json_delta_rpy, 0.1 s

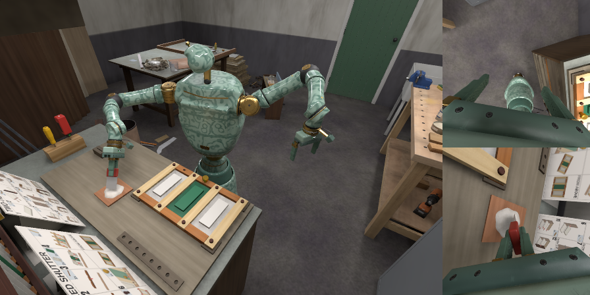R 597 -271 107, 62 18 -76, 74 20 65, 15. L 283 537 218, 0 0 -100, 70 -71 0, 110. Base. Camera 1123 444 827, -75 -26 -61, -34 94 1

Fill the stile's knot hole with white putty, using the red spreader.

{"right": {"position": {"x": -0.3, "y": -0.4, "z": -3.3}, "grip": 0.07}}
